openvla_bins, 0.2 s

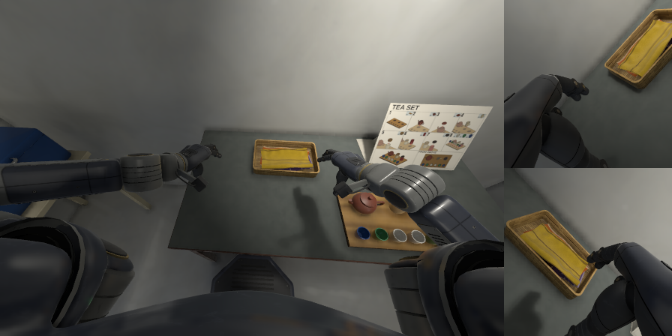R 248 23 542, -3 41 91, -20 -90 40, 96, tips 15 -12 123, 24 106 124, 6 106 125, -10 40 66, -22 39 60. L -143 4 556, 7 42 90, -39 84 -37, 96, tips 15 12 123, 24 -106 124, 6 -106 125, -10 -40 66, -21 -39 60. Base. Head 3 56. Camera 705, 0 -56 -83

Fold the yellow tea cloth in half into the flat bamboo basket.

done
